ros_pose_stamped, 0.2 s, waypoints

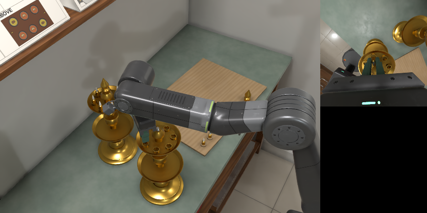R 639 -41 1119, 0 0 -100, 64 -77 0, 12. Base. Camera 346 550 1912, 26 -65 -72, -94 -34 -4
pose: {position: {x: 0.6388, y: -0.0407, z: 1.1195}, orientation: {x: 0.940, y: 0.341, z: -0.002, w: 0.000}}
gripper: {position: 0.0117}
base: {forward: 0.0000, left: 0.0000, turn_left: 0.000}

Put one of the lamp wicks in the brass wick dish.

pose: {position: {x: 0.6390, y: -0.0408, z: 1.1097}, orientation: {x: 0.940, y: 0.341, z: 0.001, w: -0.001}}
gripper: {position: 0.0000}
base: {forward: 0.0001, left: -0.0007, turn_left: 0.000}
